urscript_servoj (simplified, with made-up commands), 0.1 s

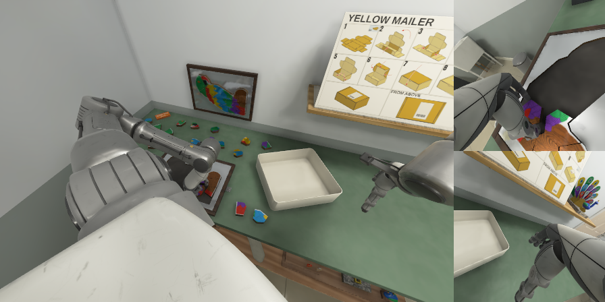R joints 79 41 -64 113 -127 93 -97, 560 -24 274, 0 0 -100, 100 0 0, 104, tips 9 -10 133, 25 112 135, 7 113 135, -11 113 131. L joints -6 81 -36 139 72 -88 -131, 249 433 33, 19 -2 -98, 98 -6 19, 38, tips 12 -13 134, 16 -88 136, 7 -47 74, -11 -45 66. Torso joints 790. Base. Head 50 47. Camera 105 63 688, 44 52 -73, 77 -64 0
right: servoj([1.3791, 0.7199, -1.1139, 1.9663, -2.2184, 1.6239, -1.6915])
right: rq_move(0)
right: set_thumb([0.009, -0.010, 0.133])
right: set_index([0.025, 0.112, 0.135])
right: set_middle([0.007, 0.113, 0.135])
right: set_ring([-0.011, 0.113, 0.131])
left: servoj([-0.0981, 1.4157, -0.6274, 2.4292, 1.2504, -1.5398, -2.2871])
left: rq_move(160)
left: set_thumb([0.012, -0.013, 0.134])
left: set_index([0.016, -0.088, 0.136])
left: set_middle([0.007, -0.047, 0.074])
left: set_ring([-0.011, -0.045, 0.066])
set_torso([0.790])
set_base([0.000, 0.000, 0.0000])
set_head([0.8719, 0.8210])

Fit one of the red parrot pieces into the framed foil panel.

right: servoj([1.3790, 0.7194, -1.1144, 1.9638, -2.2190, 1.6228, -1.6930])
left: servoj([-0.1011, 1.4169, -0.6202, 2.4330, 1.2270, -1.5187, -2.2855])
left: rq_move(161)
left: set_thumb([0.012, -0.014, 0.134])
left: set_index([0.016, -0.087, 0.136])
left: set_middle([0.007, -0.047, 0.079])
left: set_ring([-0.011, -0.044, 0.070])
set_base([0.000, 0.000, 0.0003])
